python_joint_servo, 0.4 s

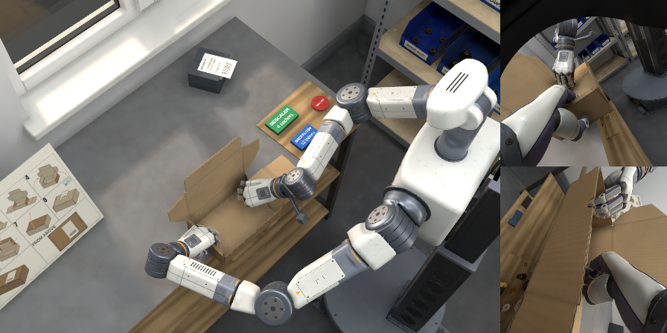R joints 60 -8 -92 87 13 -78 31, 485 197 820, 47 -29 -83, 54 84 1, 0, tips 15 42 122, 22 54 124, 4 54 123, -12 54 120, -27 53 109. L joints 36 51 -23 60 105 -107 -103, 480 412 830, -5 -27 -96, 17 95 -27, 3, tips 16 -42 119, 20 -60 124, 4 -61 123, -12 -62 121, -27 -65 109. Torso joints 660. Base. Camera 8 929 2538, 27 -41 -87, -82 -57 1
right.servo_j([1.054, -0.135, -1.608, 1.517, 0.226, -1.368, 0.546])
right.gripper.move(0.000)
right.move_thumb(0.015, 0.042, 0.122)
right.move_index(0.022, 0.054, 0.124)
right.move_middle(0.004, 0.054, 0.123)
right.move_ring(-0.012, 0.054, 0.120)
right.move_little(-0.027, 0.053, 0.109)
left.servo_j([0.635, 0.898, -0.397, 1.042, 1.834, -1.873, -1.790])
left.gripper.move(0.003)
left.move_thumb(0.016, -0.042, 0.119)
left.move_index(0.020, -0.060, 0.124)
left.move_middle(0.004, -0.061, 0.123)
left.move_ring(-0.012, -0.062, 0.121)
left.move_little(-0.027, -0.065, 0.109)
torso.move(0.660)
base.move(0.000, 0.000, 0.000)

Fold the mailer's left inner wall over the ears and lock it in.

right.servo_j([1.054, -0.130, -1.593, 1.514, 0.269, -1.352, 0.523])
right.move_thumb(0.015, 0.040, 0.122)
right.move_index(0.022, 0.056, 0.124)
right.move_middle(0.004, 0.056, 0.123)
right.move_ring(-0.012, 0.056, 0.120)
right.move_little(-0.027, 0.055, 0.109)
left.servo_j([0.611, 0.925, -0.424, 1.186, 1.735, -1.784, -1.724])
left.gripper.move(0.000)
left.move_thumb(0.020, -0.065, 0.108)
left.move_index(0.020, -0.041, 0.116)
left.move_middle(0.004, -0.055, 0.121)
left.move_ring(-0.012, -0.057, 0.119)
left.move_little(-0.027, -0.063, 0.109)
torso.move(0.659)
